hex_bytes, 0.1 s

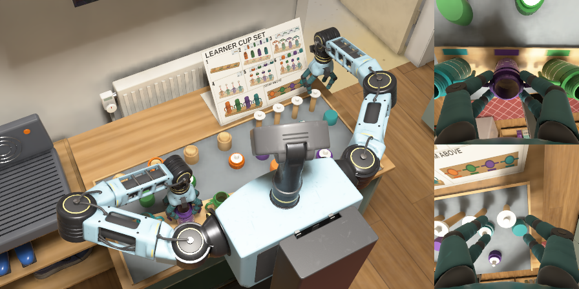R 338 1251 1182, 0 100 0, 95 0 30, 59, tips 18 -37 131, 19 38 131, -19 37 131, -19 -37 131. L -140 1284 689, 0 100 -1, 96 0 29, 40, tips 19 28 130, 19 -28 131, -19 -29 131, -19 29 131. Base. Camera 1403, -2 81 59, 100 3 0

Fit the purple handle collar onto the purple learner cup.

8008008008008008007918008008008008008008008008008008008007FF80180B800800800C6F800800800800800800800800800800800800800800800
